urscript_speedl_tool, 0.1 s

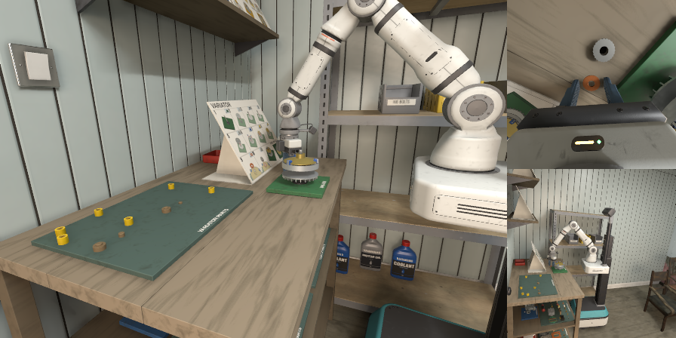R 124 265 952, 0 100 0, 26 0 -96, 46. Base. Camera 1117, -1 26 97, 100 2 0

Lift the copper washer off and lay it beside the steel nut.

speedl(in_tool([-0.001, -0.004, -0.048, 0.00, 0.00, 0.00]), a=5)
rq_move(149)
set_base([0.000, 0.000, 0.00])
